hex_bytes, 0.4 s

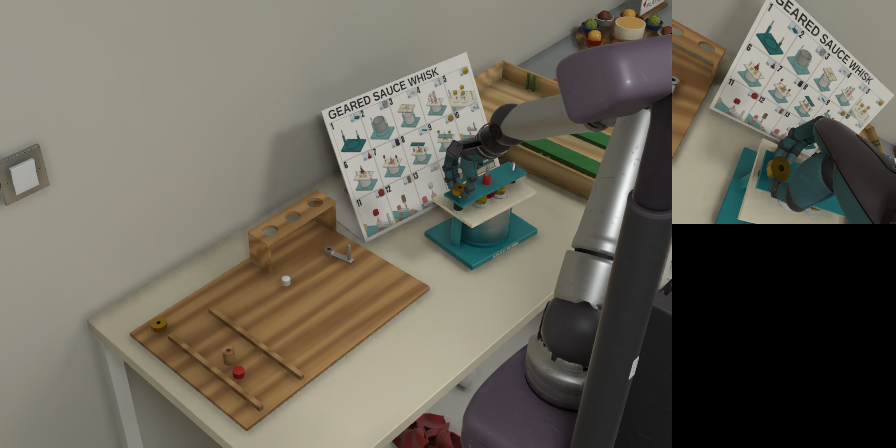R 240 1080 1497, 0 100 0, -46 0 89, 23, tips 15 26 124, 24 64 125, 6 64 125, -10 42 56, -22 41 51. Base. Camera 1248, -1 62 79, 100 1 0

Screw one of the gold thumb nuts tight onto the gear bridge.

7FF80282C800800800EA7800800800800800800800800800800800800800800800800800800
